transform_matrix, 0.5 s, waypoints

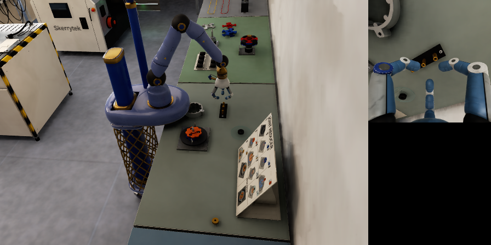R 426 103 88, -1 0 -100, 87 49 -1, 41, tips 0 -29 133, 24 14 132, -25 15 133. Base. Camera 550 -1479 1249, -18 74 -65, 98 16 -9
matrix: -0.488 0.873 -0.007 0.426 0.873 0.488 -0.003 0.103 0.001 -0.007 -1.000 0.088; gripper: 0.041; thumb: 0.000 -0.029 0.133; index: 0.024 0.014 0.132; middle: -0.025 0.015 0.133
base: 0.000 0.000 0.000

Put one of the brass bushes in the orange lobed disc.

matrix: -0.495 0.869 0.003 0.434 0.869 0.495 0.002 0.120 0.000 0.004 -1.000 0.053; thumb: 0.000 -0.028 0.132
